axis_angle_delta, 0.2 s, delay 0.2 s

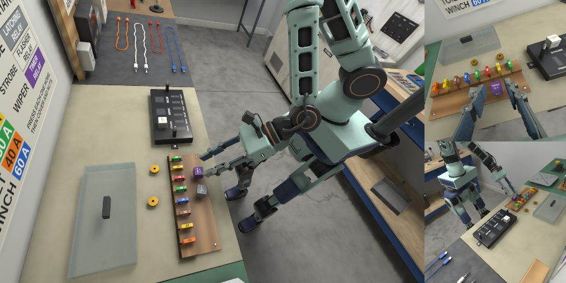R 513 43 959, 72 -14 -68, -20 -98 -1, 44. Base. Camera 722 289 1445, -40 -50 -77, -90 38 21

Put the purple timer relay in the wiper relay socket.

position: 1.5 -0.2 -2.7; rotation: -0.89 -0.46 0.00 0.7
base: 0.0 0.0 0.0
